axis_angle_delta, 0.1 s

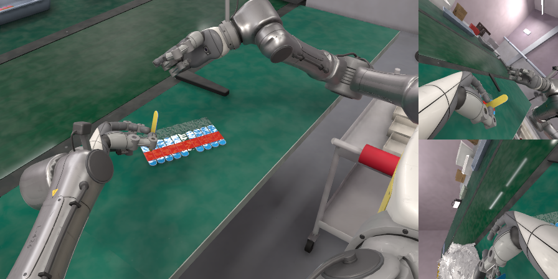R 633 -32 254, 10 99 0, 78 -8 -62, 12, tips 16 31 123, 18 71 124, 7 47 80, -11 44 71. L 562 79 164, -42 -88 -24, -91 38 19, 2, tips 18 -38 123, 19 -66 123, 7 -48 69, -11 -46 62. Camera 97 504 666, 47 -61 -64, -79 -61 0

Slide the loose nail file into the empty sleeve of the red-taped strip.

right position: 0.0 1.1 0.0; rotation: -0.38 -0.15 -0.91 0.1; gripper: 1.2; thumb: 0.0 0.0 0.0; index: 0.0 0.0 0.0; middle: 0.0 0.0 0.0; ring: -0.1 0.0 0.0
left position: 0.9 -0.9 1.0; rotation: -0.27 0.69 0.67 9.8; gripper: 0.0; thumb: 0.0 -0.6 -0.2; index: 0.1 0.5 -0.2; middle: 0.0 0.0 0.0; ring: 0.0 0.0 0.0
